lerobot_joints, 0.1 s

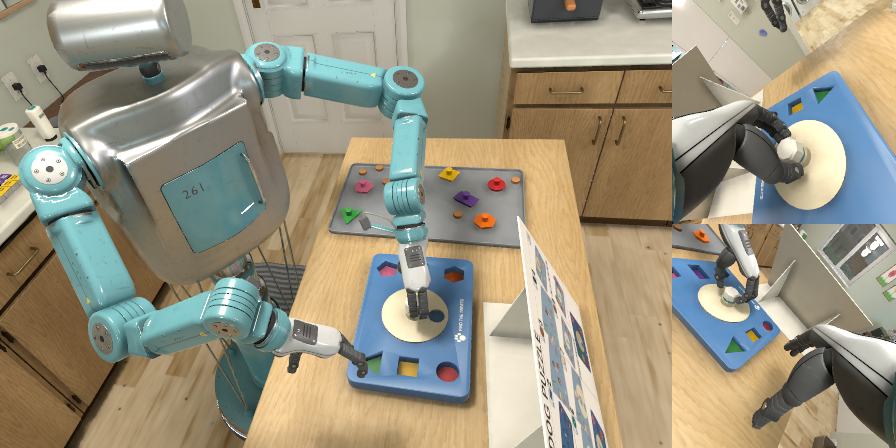R joints 47 13 -31 90 41 -84 -8, 542 -74 162, 0 0 -100, 70 71 0, 96, tips 15 -12 123, 21 106 124, 4 106 125. L joints 72 47 -90 97 57 -42 27, 516 174 79, -1 0 -100, -83 56 1, 44, tips 14 -17 124, 24 -76 125, 6 -76 126. Torso joints 402. Base. Camera 931 -263 883, -60 41 -68, 66 74 -14
{"right_j1.pos": 47.4, "right_j2.pos": 12.6, "right_j3.pos": -30.9, "right_j4.pos": 89.9, "right_j5.pos": 40.7, "right_j6.pos": -84.4, "right_j7.pos": -8.4, "right_grip.pos": 100, "right_thumb_x.pos": 15.1, "right_thumb_y.pos": -12.0, "right_thumb_z.pos": 123.1, "right_index_x.pos": 21.2, "right_index_y.pos": 105.6, "right_index_z.pos": 124.2, "right_middle_x.pos": 4.0, "right_middle_y.pos": 106.3, "right_middle_z.pos": 125.3, "left_j1.pos": 71.7, "left_j2.pos": 46.7, "left_j3.pos": -89.7, "left_j4.pos": 97.0, "left_j5.pos": 56.8, "left_j6.pos": -42.4, "left_j7.pos": 27.3, "left_grip.pos": 46, "left_thumb_x.pos": 14.4, "left_thumb_y.pos": -17.3, "left_thumb_z.pos": 124.1, "left_index_x.pos": 23.5, "left_index_y.pos": -75.7, "left_index_z.pos": 125.5, "left_middle_x.pos": 6.5, "left_middle_y.pos": -76.4, "left_middle_z.pos": 125.6, "t1.pos": 402.4, "forward.pos": 0.0, "left.pos": 0.0, "turn_left.pos": 0.0}

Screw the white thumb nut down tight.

{"right_j1.pos": 47.4, "right_j2.pos": 12.6, "right_j3.pos": -30.9, "right_j4.pos": 90.0, "right_j5.pos": 40.7, "right_j6.pos": -84.4, "right_j7.pos": -8.4, "right_grip.pos": 100, "right_thumb_x.pos": 15.0, "right_thumb_y.pos": -12.0, "right_thumb_z.pos": 123.1, "right_index_x.pos": 21.2, "right_index_y.pos": 105.6, "right_index_z.pos": 124.3, "right_middle_x.pos": 4.0, "right_middle_y.pos": 106.3, "right_middle_z.pos": 125.3, "left_j1.pos": 65.5, "left_j2.pos": 43.6, "left_j3.pos": -82.8, "left_j4.pos": 102.0, "left_j5.pos": 36.6, "left_j6.pos": -59.8, "left_j7.pos": 58.2, "left_grip.pos": 46, "left_thumb_x.pos": 14.6, "left_thumb_y.pos": -17.3, "left_thumb_z.pos": 124.1, "left_index_x.pos": 23.5, "left_index_y.pos": -75.8, "left_index_z.pos": 125.5, "left_middle_x.pos": 6.5, "left_middle_y.pos": -76.3, "left_middle_z.pos": 125.6, "t1.pos": 402.4, "forward.pos": -0.1, "left.pos": 0.1, "turn_left.pos": 0.0}
